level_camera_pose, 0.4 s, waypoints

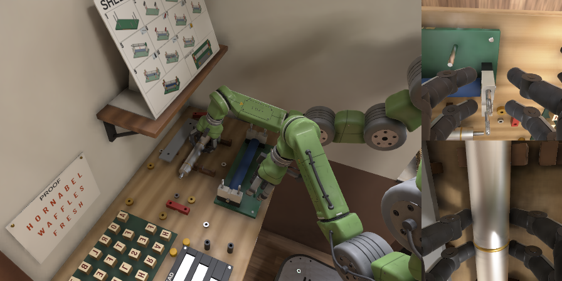R -19 821 800, -28 95 12, 87 31 -38, 30, tips 19 -23 146, 18 22 146, -18 22 146, -18 -23 145. L 153 728 524, -29 96 3, -37 -8 -92, 29, tips 19 22 147, 18 -23 147, -18 -22 147, -18 22 147. Base. Camera 1678, 1 71 71, 100 -2 0
R495705450472595512587531462030t500500500i500500500m500500500r500500500 L538682381471596503463492408029t500500500i500500500m500500500r500500500 B500500500

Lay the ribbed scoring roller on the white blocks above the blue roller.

R495700450472595512587531462015t500536481i500452469m500451468r500548469 L538682381470596502463491408028
